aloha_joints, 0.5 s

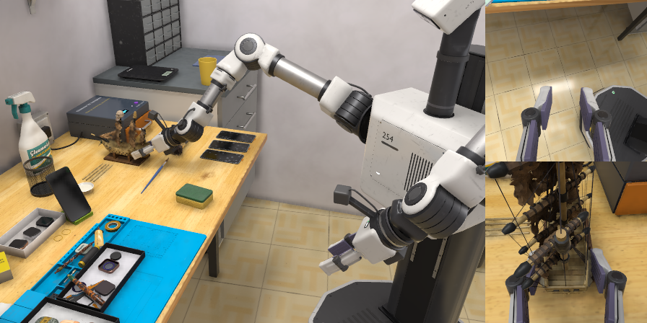R joints 134 56 95 -156 -44 -50, 594 -703 39, 60 -63 -50, -73 -69 0, 57. L joints 162 11 124 51 -34 76, 488 166 195, 26 -57 -78, -85 -52 10, 34. Torso joints 486. Camera 919 599 718, -43 -76 -48, -88 48 1
[2.832, 0.194, 2.167, 0.890, -0.598, 1.335, 0.36, 2.347, 0.982, 1.654, -2.718, -0.762, -0.868, 0.59, 0.486]

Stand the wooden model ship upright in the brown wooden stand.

[2.832, 0.194, 2.167, 0.889, -0.598, 1.335, 0.36, 2.346, 0.981, 1.652, -2.707, -0.756, -0.877, 0.83, 0.486]
